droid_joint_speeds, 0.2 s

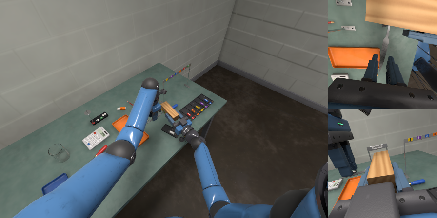R joints 3 3 81 107 -32 -108, 643 -131 200, 88 46 7, 47 -88 0, 46. L joints -24 46 57 0 -103 141, 634 -27 204, 0 0 -100, -89 -46 0, 22. Torso joints 801. Base. Camera 108 -11 874, 65 -9 -76, -14 -99 0

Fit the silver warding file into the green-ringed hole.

[-0.01, 0.00, -0.02, 0.07, 0.01, 0.12, 0.68, 0.00, 0.02, 0.02, 0.00, -0.04, 0.04, 0.45, 0.000, 0.000, 0.000, 0.00]
